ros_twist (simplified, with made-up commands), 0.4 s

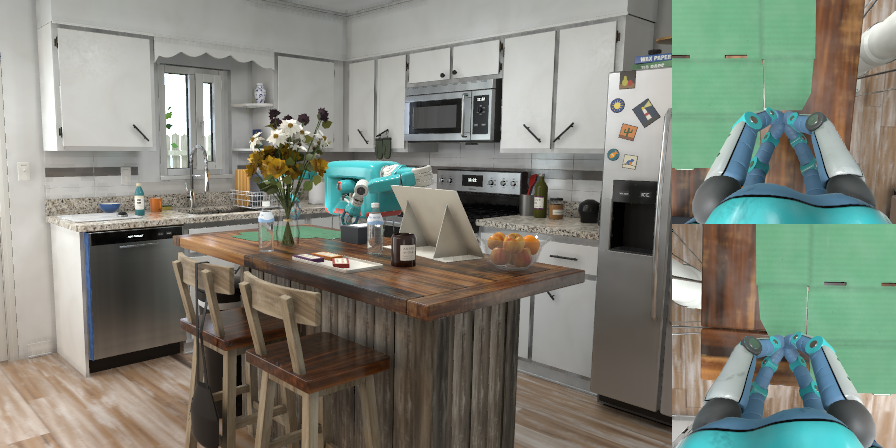R 352 -154 978, -1 45 -89, 73 -60 -32, 1, tips 0 -7 123, 8 0 123, 0 7 123, -8 0 123. L 347 250 976, 1 -48 -88, -69 -64 34, 0, tips 0 7 123, 8 0 122, 0 -7 123, -8 0 122. Base. Camera 2309 2413 1340, -65 -75 -12, -75 66 0

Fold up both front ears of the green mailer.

right_twist: {linear: {x: 0.004, y: -0.001, z: -0.002}, angular: {x: 0.00, y: 0.00, z: 0.00}}
right_gripper: {position: 0.000}
right_thumb: {thumb_x: 0.000, thumb_y: 0.000, thumb_z: 0.000}
right_index: {index_x: 0.000, index_y: 0.000, index_z: 0.000}
right_middle: {middle_x: 0.000, middle_y: 0.000, middle_z: 0.000}
right_ring: {ring_x: 0.000, ring_y: 0.000, ring_z: 0.000}
left_twist: {linear: {x: 0.003, y: 0.000, z: -0.001}, angular: {x: 0.00, y: 0.00, z: 0.00}}
left_gripper: {position: 0.000}
left_thumb: {thumb_x: 0.000, thumb_y: 0.000, thumb_z: 0.000}
left_index: {index_x: 0.000, index_y: 0.000, index_z: 0.000}
left_middle: {middle_x: 0.000, middle_y: 0.000, middle_z: 0.000}
left_ring: {ring_x: 0.000, ring_y: 0.000, ring_z: 0.000}
cmd_vel: {linear: {x: 0.000, y: 0.000}, angular: {z: 0.000}}
